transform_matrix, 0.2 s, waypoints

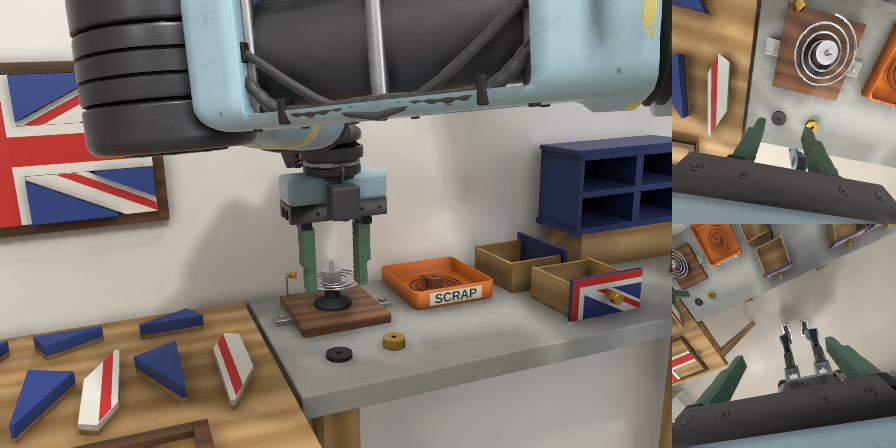R 361 59 376, 0 0 -100, 0 -100 0, 110. L 504 400 91, 1 0 -100, 16 -99 0, 50. Camera -129 503 317, 96 -16 -25, -17 -98 -4
right matrix: 1.000 0.001 0.000 0.361 0.001 -1.000 0.002 0.059 0.000 -0.002 -1.000 0.376; gripper: 0.110
left matrix: 0.987 0.160 0.009 0.504 0.160 -0.987 0.002 0.400 0.009 0.000 -1.000 0.091; gripper: 0.050

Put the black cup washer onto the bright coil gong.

right matrix: 1.000 0.001 0.001 0.361 0.001 -1.000 0.001 0.060 0.001 -0.001 -1.000 0.376
left matrix: 0.987 0.161 0.003 0.486 0.161 -0.987 -0.002 0.401 0.002 0.002 -1.000 0.059
